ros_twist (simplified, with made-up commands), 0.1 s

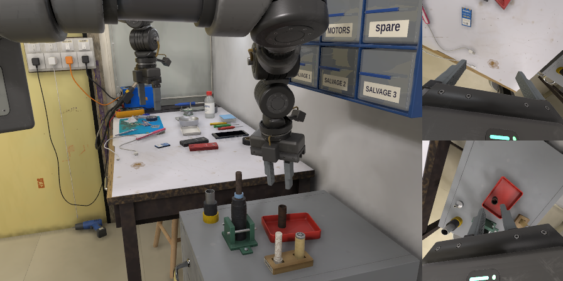R 613 -202 126, 19 8 -98, 38 -92 0, 33. L 541 344 238, 0 0 -100, 0 -100 0, 110. Base. Camera 72 -749 460, 52 80 -29, 83 -55 -3

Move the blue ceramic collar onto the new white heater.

right_twist: {linear: {x: -0.119, y: 0.018, z: 0.171}, angular: {x: 0.00, y: -0.02, z: -0.20}}
right_gripper: {position: 0.033}
left_twist: {linear: {x: 0.000, y: 0.000, z: 0.000}, angular: {x: 0.00, y: 0.00, z: 0.00}}
left_gripper: {position: 0.110}
cmd_vel: {linear: {x: 0.000, y: 0.000}, angular: {z: 0.00}}
